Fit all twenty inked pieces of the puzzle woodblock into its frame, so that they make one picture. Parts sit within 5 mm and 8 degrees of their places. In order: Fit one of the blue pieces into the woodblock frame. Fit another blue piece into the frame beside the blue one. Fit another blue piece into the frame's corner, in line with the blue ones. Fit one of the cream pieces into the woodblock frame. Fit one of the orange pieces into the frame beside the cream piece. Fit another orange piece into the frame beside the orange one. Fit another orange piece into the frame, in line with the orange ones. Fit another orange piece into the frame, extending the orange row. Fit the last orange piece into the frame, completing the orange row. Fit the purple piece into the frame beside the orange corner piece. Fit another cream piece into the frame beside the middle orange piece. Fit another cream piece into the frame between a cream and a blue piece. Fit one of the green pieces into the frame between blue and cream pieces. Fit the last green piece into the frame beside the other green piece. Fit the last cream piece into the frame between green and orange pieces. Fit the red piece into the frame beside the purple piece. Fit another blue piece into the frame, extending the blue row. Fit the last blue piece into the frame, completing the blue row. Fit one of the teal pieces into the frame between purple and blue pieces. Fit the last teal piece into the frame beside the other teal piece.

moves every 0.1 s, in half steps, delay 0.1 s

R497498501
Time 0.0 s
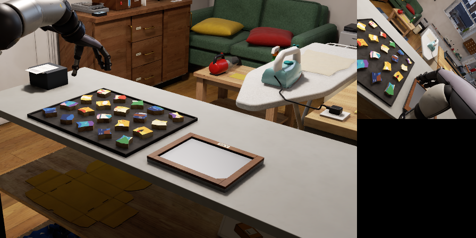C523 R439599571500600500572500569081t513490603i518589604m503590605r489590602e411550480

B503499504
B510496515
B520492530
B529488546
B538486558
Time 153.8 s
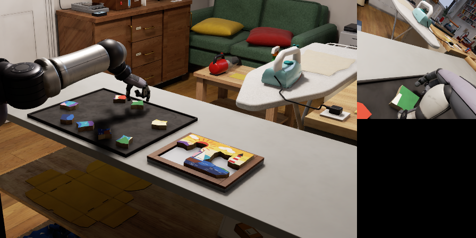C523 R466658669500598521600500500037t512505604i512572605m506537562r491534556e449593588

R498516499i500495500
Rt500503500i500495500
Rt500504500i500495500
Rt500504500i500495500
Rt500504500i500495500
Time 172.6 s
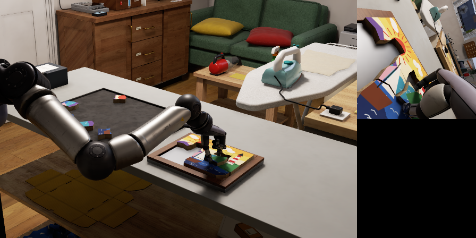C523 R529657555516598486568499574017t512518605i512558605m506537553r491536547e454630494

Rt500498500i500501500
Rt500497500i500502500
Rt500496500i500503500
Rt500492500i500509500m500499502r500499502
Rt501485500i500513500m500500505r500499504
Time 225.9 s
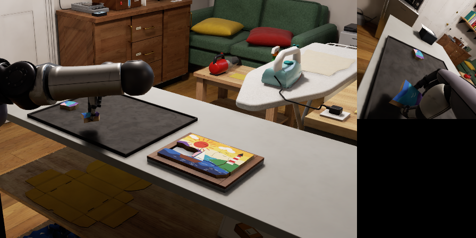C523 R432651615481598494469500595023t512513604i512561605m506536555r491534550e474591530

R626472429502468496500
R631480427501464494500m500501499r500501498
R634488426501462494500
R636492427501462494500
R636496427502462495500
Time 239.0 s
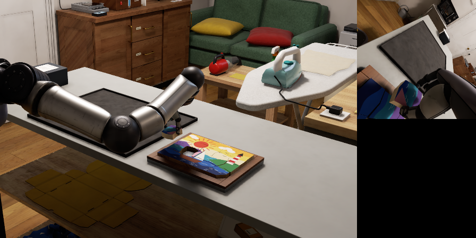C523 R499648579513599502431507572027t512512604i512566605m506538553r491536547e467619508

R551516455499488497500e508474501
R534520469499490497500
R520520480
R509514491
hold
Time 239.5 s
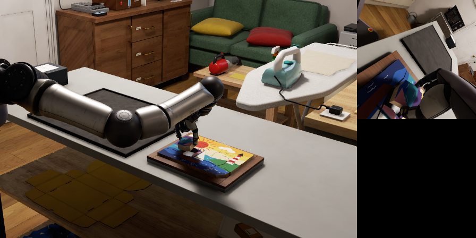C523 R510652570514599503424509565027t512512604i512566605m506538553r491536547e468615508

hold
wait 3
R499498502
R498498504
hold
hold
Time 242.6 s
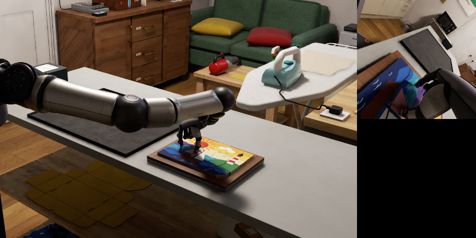C523 R511657570499600500425499566028t512511604i512566605m506538553r491536547e471608515

Rt500497500i500503500
Rt500496500i500504500
Rt500489500i500511500m500499504r500499504
Rt500491500m500500505r500498505
Ri501506500m500500505r500498505
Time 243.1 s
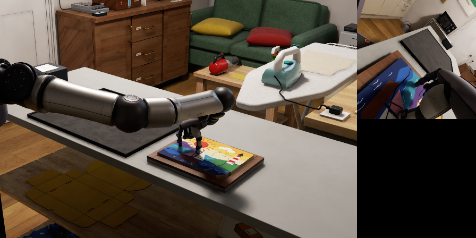C523 R511657570499600500425499566041t512503605i512576606m506537555r492535549e471608515

Rm500500505r500499505
R498496499m500499504
R498482499m499499504
R496464500500502500500
R485440504500506500500m500500501
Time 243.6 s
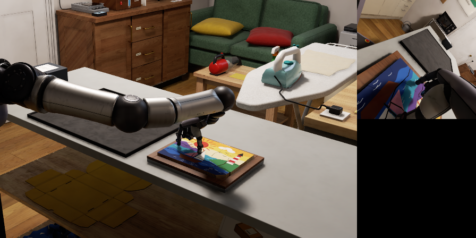C523 R511656570498600500425499566046t512499604i513579606m505536562r492533555e471608515

R467422509500512500500
R435414517501520498500
R403416525501528498500
R378428528499534497500
R368442531500536500500
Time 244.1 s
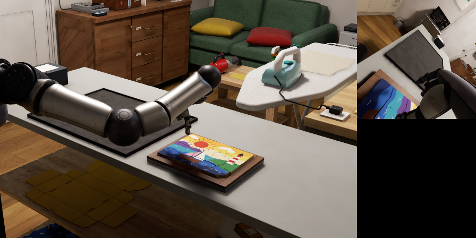C523 R500640573499600500433500575046t512499604i513579606m505536562r492533555e468615509

R370456532500534500500
R379466531502532501500
R391474528499526502500
R403478525501522503500
R420480521499516502500
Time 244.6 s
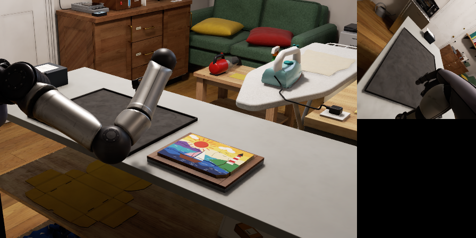C523 R474632579501600500453500588046t512499604i513579606m505536562r492533555e462623501

R435480519502512501500
R451480515500508500500
R465482510
R480486506
hold
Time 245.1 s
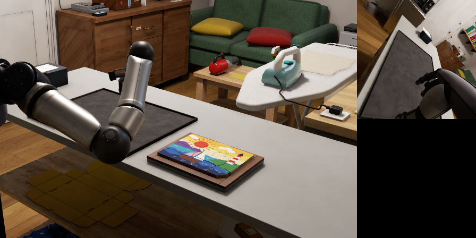C523 R463628582501600500459500591046t512499604i513579606m505536562r492533555e462622501

hold
hold
hold
hold
hold
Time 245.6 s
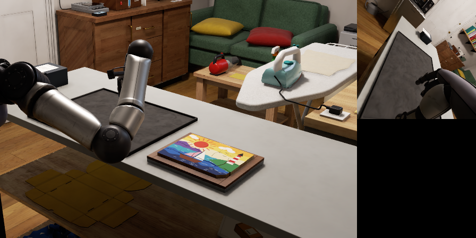C523 R462627583500600500459500591046t512499604i513579606m505536562r492533555e462622501

hold
hold
hold
hold
hold
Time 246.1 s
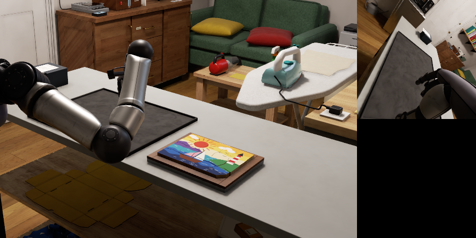C523 R462627583500600500459500591046t512499604i513579606m505536562r492533555e462622501

done
